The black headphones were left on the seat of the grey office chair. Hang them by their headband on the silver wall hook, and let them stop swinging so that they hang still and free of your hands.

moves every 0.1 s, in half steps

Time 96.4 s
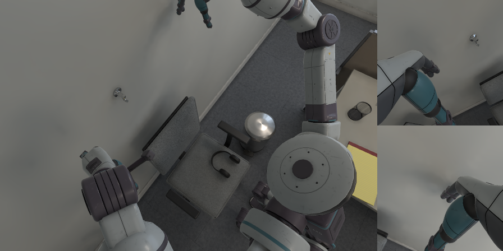C567 R494673442500600500419500559119t521486652i530630654m506630655e613679421 L438665287500600500580500440119t521514652i530370654m506370654e496661175

hold
R514510497501500506500t500503501i500497501m500496500
R534526489503498514500t500507501i500493501m500493500
R562546485506496523500t500510501i500490501m500490500
R585562479508494531500t500511500i500490500m500490500
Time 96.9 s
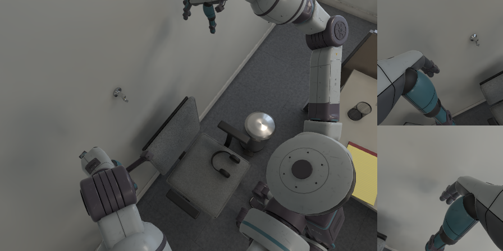C567 R501679440489599504419489558105t522496653i530620655m506621654e625685425 L437665286500600500580500440119t521514652i530370654m506370654e496661175

R594574473509490535500t500510500i500491500m500489500e654608539
R593580469509488535500t500510500i500490500m500489500e651620527
R583584469510484533500t500510500i500490500m500489500e641622513
R577588471510480533500t500511500i500490500m500489500e638628499
R571592472512476530500t500504500i500499500m500499500
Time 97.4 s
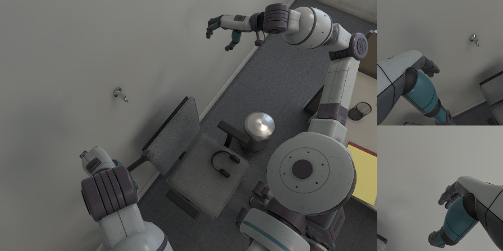C567 R522699432460591511420459544073t522512653i530604655m506604654e662714429 L437665287500600500580500440119t521514652i530370654m506370654e496661175

R568598473513476530500t501515500i500493500m500496500
R560604475513476530500t500501500i500498500
R550612477514476532500t500501500i500497500
R538616480513478530500t499496500
R529622485513478530500
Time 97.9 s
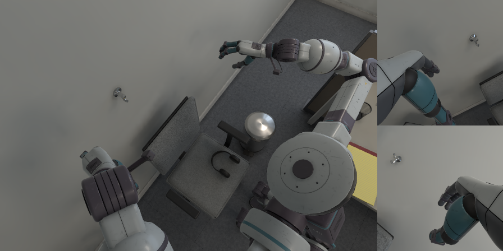C567 R533726426436575513428434522066t521515653i530602655m506602655e692743418 L438665287500600500580500440119t521514652i530370654m506370654e496661175

R516624488513480528500e578568440
R504624493512482526500
R492624492513484521500
R484618494513486519500
R482606492510486516500
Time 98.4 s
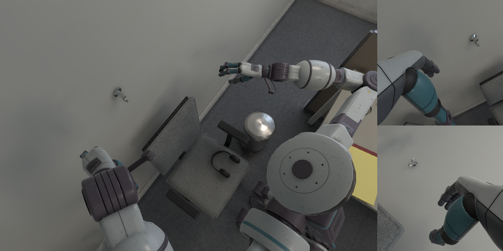C567 R533755424420559511441419503067t521515653i530602655m506602655e704756407 L438665287499600500580500440119t521514652i530370654m506370654e496661175

R480586495509490510500
R480572493508492506500
R479568489507492504500
R474582486507492504500e476530512
R470592485509490502500e469524518
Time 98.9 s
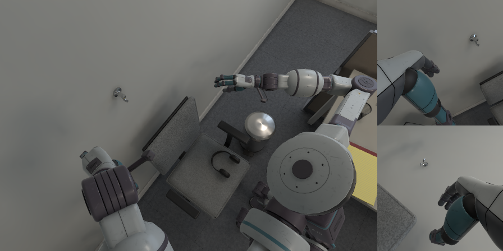C567 R527775421416553509446416492067t521515653i530602655m506602655e700767408 L438665286499600500580500440119t521514652i530370654m506370654e496661175

R466596478510490500500e466518523
R468594471510490498500e463510526
R471588464509490494500
R474586459510490489500
R476582452511488487500
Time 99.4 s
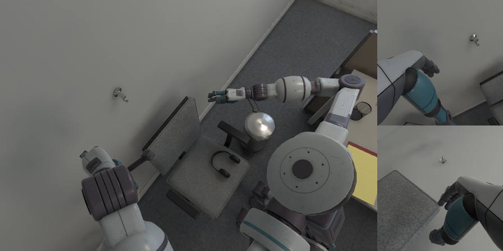C567 R519798413418556507444420480067t521515653i530602655m506602655e691772414 L438665287499600500580500440119t521514652i530370654m506370654e496661175

R479578441510488483500
R484576434511486479500
R490570426511486477500
R496560427510486475500
R500558424508486473500
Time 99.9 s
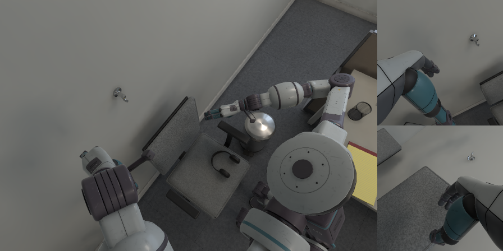C567 R516816396429570505433434466067t521515653i530602655m506602655e683775418 L438665287499600500580500440119t521514652i530370654m506370654e496661175

R504556417509484471500e461492524
R509558409509482469500e459512516
R514558404508480465500e458528512
R515558404507478463500
R519556403509478463500
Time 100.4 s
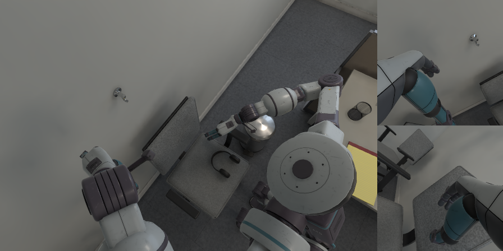C567 R519832373451587501424458450067t521515653i530602655m506602655e673780422 L438665287499600500580500440119t521514652i530370654m506370654e496661175

R520554405508478465500
R523556408506478466500
R526558411505478464500
R528560411505476464500
R528564413506476466500
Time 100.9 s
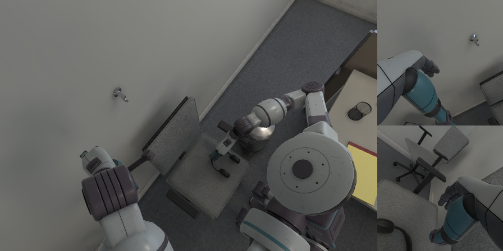C567 R527848349479598500427484433067t521515653i530602655m506602655e657796422 L438665287499600500580500440119t521514652i530370654m506370654e496661175

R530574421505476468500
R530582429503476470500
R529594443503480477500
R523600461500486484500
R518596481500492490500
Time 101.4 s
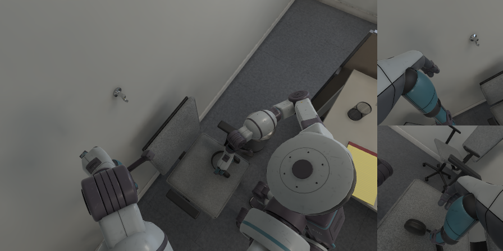C567 R534868335498600500437499422067t521515653i530602655m506602655e644811416 L437665287499600500580500440119t521514652i530370654m506370654e496661175

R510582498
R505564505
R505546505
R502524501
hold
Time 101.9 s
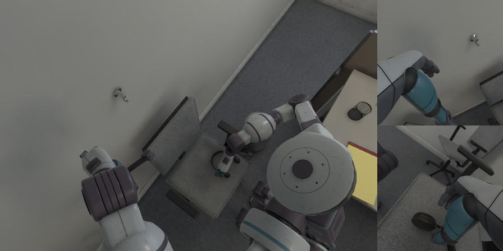C567 R535883335500600500438500421067t521515653i530602655m506602655e646815413 L438665287500600500580500440119t521514652i530370654m506370654e496661175

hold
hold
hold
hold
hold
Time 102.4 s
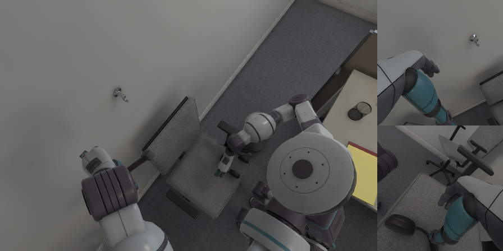C567 R535883335500600500438500421067t521515653i530602655m506602655e646815413 L438665287500600500580500440119t521514652i530370654m506370654e496661175

hold
hold
R524500496503498505500
R550502492509496512500
R579504485513494519500
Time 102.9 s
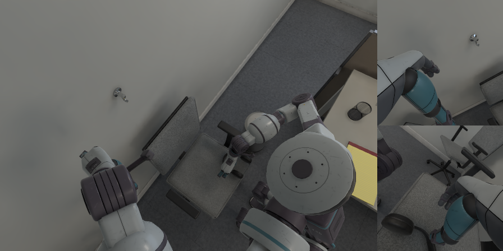C567 R540883334496600503439500420067t521515653i530602655m506602655e651814413 L437665287500600500580500440119t521514652i530370654m506370654e496661175

R594506481513492521500t500502500i500498500m500498500
R602508479516490523500t500505500i500495500m500495500
R594514481516490523500t500508500i500492500m500492500
R558542492510494516500t500510500i500490500m500490500
R517570504506496509500t500504500i500494500m500495500e515508486
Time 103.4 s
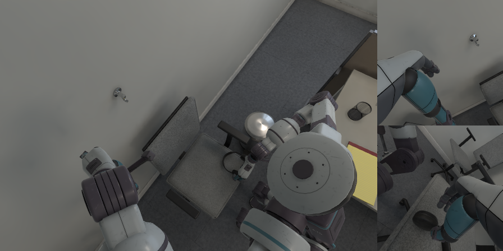C567 R561889331477596514445499416048t521524653i530592655m506592655e673805410 L438664286500600500580500440119t521514652i530370654m506370654e496661175

R490578511t500503500i500496500m500496500e489524488
R486564510t500499500i500498500m500499500e484524492
R489544507t500505499i500495499m500498499
R493528504t500501500i500499500m500499500
R497514503t500502500i500497500
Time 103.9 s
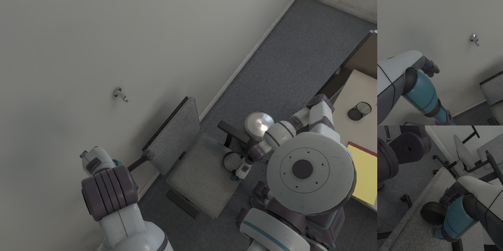C567 R558902332476596515446500416042t521526653i530588655m506589654e670810408 L438665286499600500580500440119t521514652i530370654m506370654e496661175

Ri500501500
hold
Rt500502500i500499500m500498500
Rt500505500i500499500m500495500
Rt500505500m500495500
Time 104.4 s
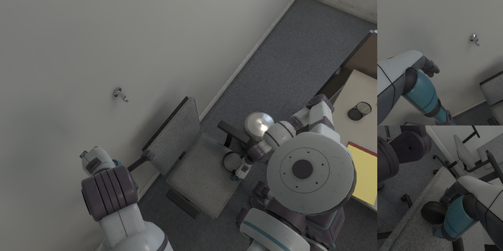C567 R558902332477596515446500416037t521530653i530588655m506586655e670810408 L438665286499600500580500440119t521514652i530370654m506370654e496661175

Rt500505500m500495500
Rt500504500m500499500
Rt500504500m500501500
Rt500504500m500501500
Rt500500499i500499500m500499500
Rt501511497i500491498m500495498
R500500498t502523493i500484496m500491497
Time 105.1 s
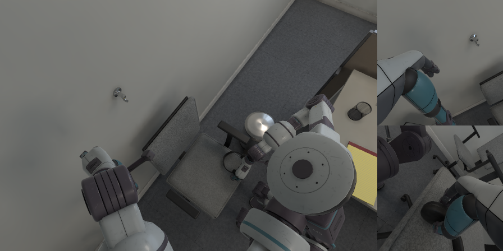C567 R558902333477596515446500416029t522536653i530586654m506584654e670810408 L438665287500600500580500440119t521514652i530370654m506370654e496661175

Rt503531489i500480494m500489496
hold
Ri499480494m501489496
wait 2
R500486500
R500470498
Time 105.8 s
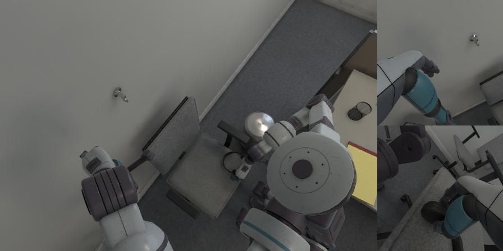C567 R558901332476596515446500416027t522537653i529585654m506583654e670810408 L438665287500600500580500440119t521514652i530370654m506370654e496661175

R494450491
R486432483
R471416474499498496500
R455406468498494490500
R436410466494490483500
